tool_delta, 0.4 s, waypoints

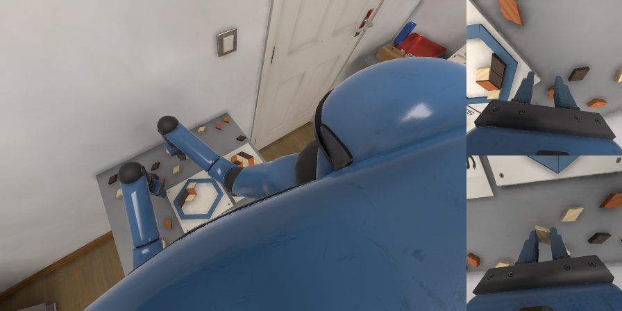R -232 746 393, 0 100 1, -80 0 -60, 26. L -319 753 214, 0 100 0, -96 0 26, 40. Base. Camera 809, 0 89 46, 100 0 0

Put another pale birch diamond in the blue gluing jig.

R584509501500501444497 L517600499500500483500 B500500500
